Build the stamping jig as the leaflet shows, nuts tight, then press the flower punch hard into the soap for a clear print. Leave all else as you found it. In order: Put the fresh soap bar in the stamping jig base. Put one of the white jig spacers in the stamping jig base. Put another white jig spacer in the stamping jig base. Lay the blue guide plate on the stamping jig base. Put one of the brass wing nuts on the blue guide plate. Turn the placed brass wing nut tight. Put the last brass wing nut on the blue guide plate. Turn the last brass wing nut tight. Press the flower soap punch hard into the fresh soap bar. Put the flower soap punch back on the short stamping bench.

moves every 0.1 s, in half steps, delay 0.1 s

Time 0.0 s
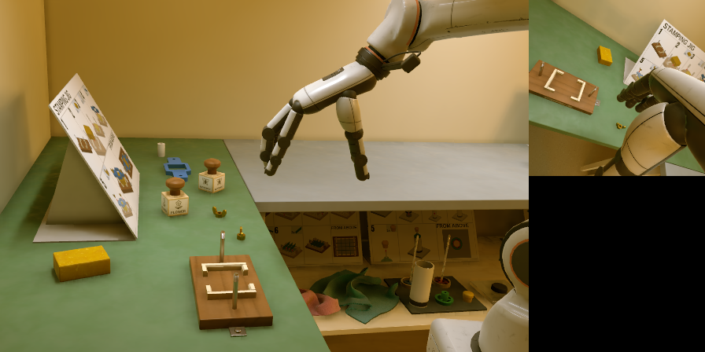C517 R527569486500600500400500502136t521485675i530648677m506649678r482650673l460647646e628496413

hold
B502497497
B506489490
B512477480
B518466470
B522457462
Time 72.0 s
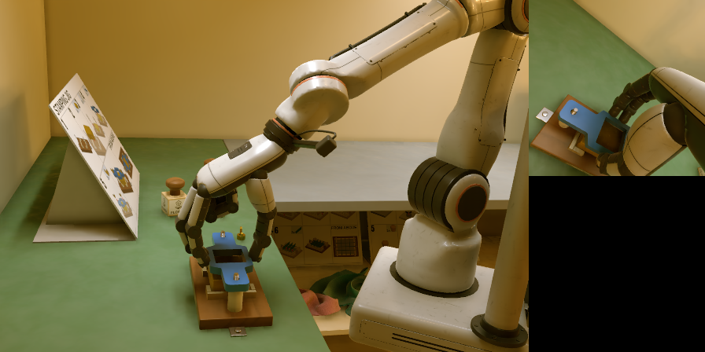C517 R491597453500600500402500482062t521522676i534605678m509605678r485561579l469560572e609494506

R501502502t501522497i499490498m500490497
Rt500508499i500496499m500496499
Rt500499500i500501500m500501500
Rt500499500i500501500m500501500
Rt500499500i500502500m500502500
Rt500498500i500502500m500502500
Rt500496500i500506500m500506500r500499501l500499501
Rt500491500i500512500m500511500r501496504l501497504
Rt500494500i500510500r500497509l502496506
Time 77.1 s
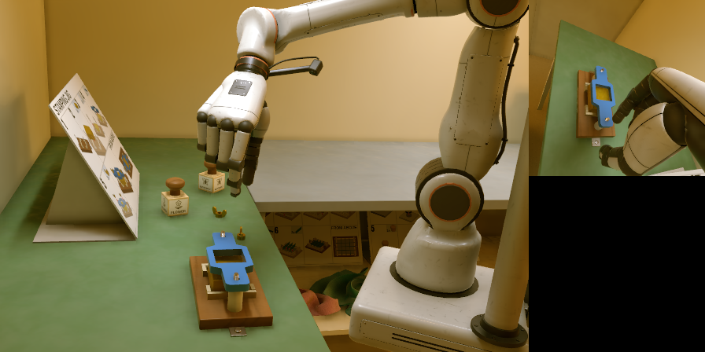C517 R494580489499600499473499404027t522532676i522600678m509562605r486557594l470556585e596492497

R508568563503470498500
R507566561503470498500
R506558554503472498500
R504548544500476497500
R505536528500484497500
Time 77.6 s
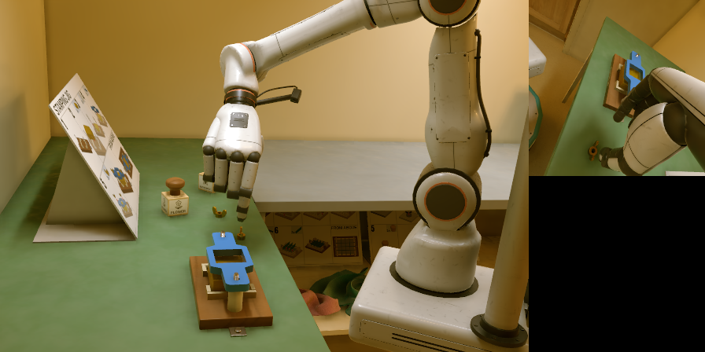C517 R495597506499600500500500400030t521530677i521602678m509562605r486558594l470556585e579493504

R504528519502490499500
R504514509503494500500
hold
hold
hold
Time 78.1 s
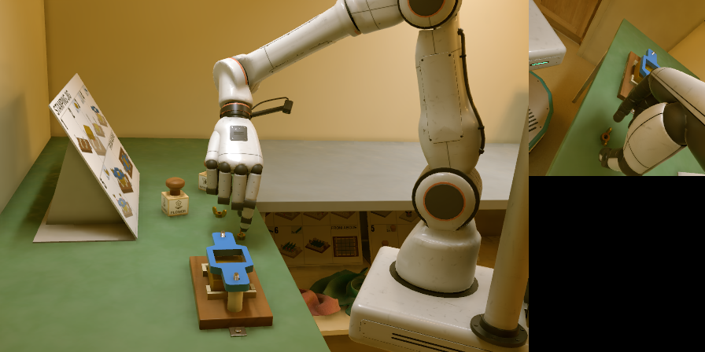C517 R496604510500600500510500400030t521530677i521602678m509562605r486558594l470556585e573495507

hold
hold
R502498499
hold
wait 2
R499508498500502500500
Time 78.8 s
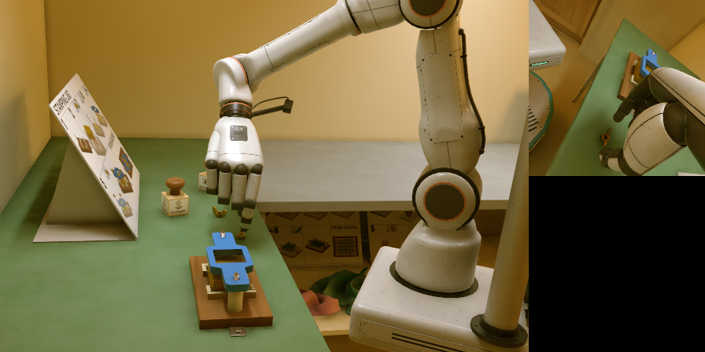C517 R496603510500600500510500400030t521530677i521602678m509562605r486558594l470556585e573495506

R497518495
R498524497499502498500
R500526497
R502522499
R502514499
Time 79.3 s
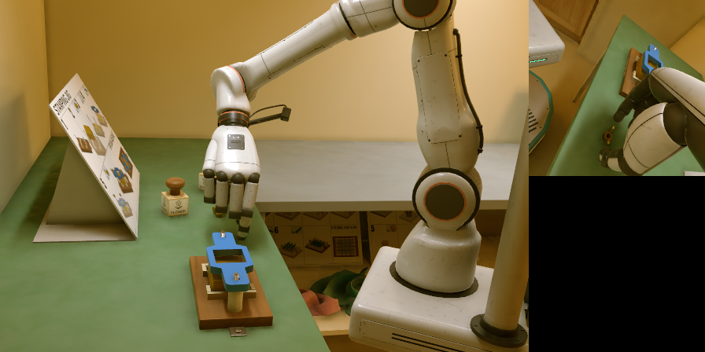C517 R495609509501600500508500400030t521530677i521602678m509562605r486558594l470556585e570495507

R501506502
hold
hold
hold
Rt500507499i500495500
hold
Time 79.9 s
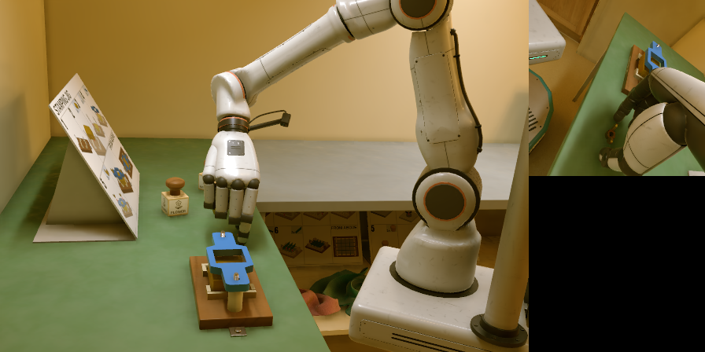C517 R495611509501600500508500400030t521530677i521602678m509562605r486558594l470556585e569496508

Ri500495500
Rt500504500i500495500
Ri500495500
Rt500503500i500495500
Rt501500500i500498500
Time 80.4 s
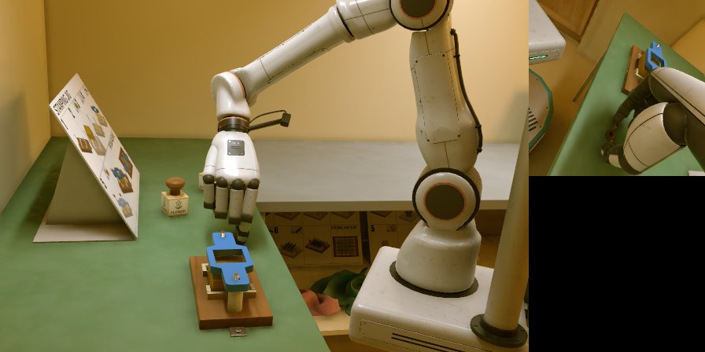C517 R495611509501600500508500400019t521538676i522595678m509562605r486558594l470556585e569496508

Rt501505499i501494498m500500498r500500498l501500498
Rt501510498i501490497m500499495r500500496l501500496
Rt500512497i501489497r500500496
Rt501513497i501489498m500500495r500500496l501501496
Rm500500495r500500496l501501496
